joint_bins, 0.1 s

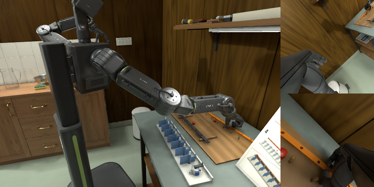R joints 37 49 -26 52 50 -47 7, 588 -545 809, 0 0 -100, 95 -32 0, 3, tips 15 27 90, 15 49 91, 5 37 58, -8 34 53, -18 33 48. L joints 55 129 -25 125 137 -69 -12, 292 359 1231, 0 0 -100, -90 43 0, 81, tips 13 10 103, 18 -89 104, 3 -90 105, -11 -90 102, -24 -88 86. Torso joints 730. Camera -208 -868 1310, 52 77 -36, 82 -58 -4

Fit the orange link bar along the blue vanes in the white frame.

129 129 128 130 128 126 129 0 128 128 128 128 127 128 128 128 127 128 128 128 127 128 127 128 128 128 128 128 128 128 255 128 128 128 128 128 128 128 128 128 128 128 128 128 128 128 128
